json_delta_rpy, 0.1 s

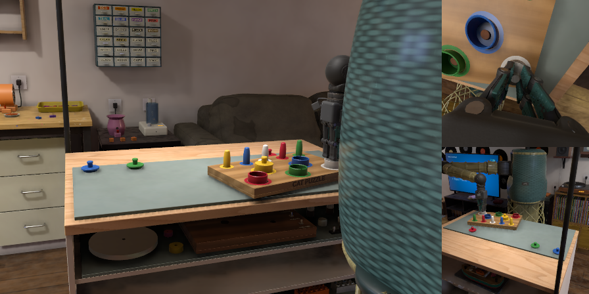R 484 -317 81, 0 0 -100, -23 -97 0, 17. Camera -240 675 380, 76 -61 -24, -62 -79 2

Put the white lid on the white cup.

{"arm": {"grip": 0.29}}
